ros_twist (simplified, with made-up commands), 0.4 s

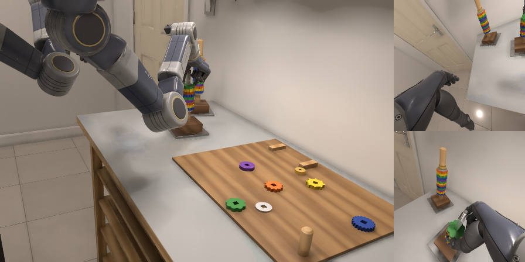R 642 -206 184, 14 34 -93, 92 -40 -1, 32, tips 14 14 124, 15 76 126, 7 45 63, -10 43 56, -22 42 51. L 489 163 240, 0 0 -100, -100 0 0, 96, tips 15 12 123, 21 -106 124, 4 -106 125, -13 -107 122, -28 -104 102. Base. Camera -504 -727 501, 86 36 -37, 40 -91 5

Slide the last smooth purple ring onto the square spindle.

right_twist: {linear: {x: -0.001, y: 0.001, z: -0.001}, angular: {x: 0.00, y: 0.00, z: 0.00}}
right_gripper: {position: 0.037}
right_thumb: {thumb_x: 0.000, thumb_y: -0.004, thumb_z: 0.000}
right_index: {index_x: 0.002, index_y: 0.009, index_z: 0.000}
right_middle: {middle_x: 0.000, middle_y: -0.001, middle_z: 0.017}
right_ring: {ring_x: 0.000, ring_y: -0.005, ring_z: 0.015}
right_little: {little_x: 0.000, little_y: -0.004, little_z: 0.013}
left_twist: {linear: {x: 0.000, y: 0.000, z: 0.000}, angular: {x: 0.00, y: 0.00, z: 0.00}}
left_gripper: {position: 0.096}
left_thumb: {thumb_x: 0.000, thumb_y: 0.000, thumb_z: 0.000}
left_index: {index_x: 0.000, index_y: 0.000, index_z: 0.000}
left_middle: {middle_x: 0.000, middle_y: 0.000, middle_z: 0.000}
left_ring: {ring_x: 0.000, ring_y: 0.000, ring_z: 0.000}
left_little: {little_x: 0.000, little_y: 0.000, little_z: 0.000}
cmd_vel: {linear: {x: 0.000, y: 0.000}, angular: {z: 0.000}}
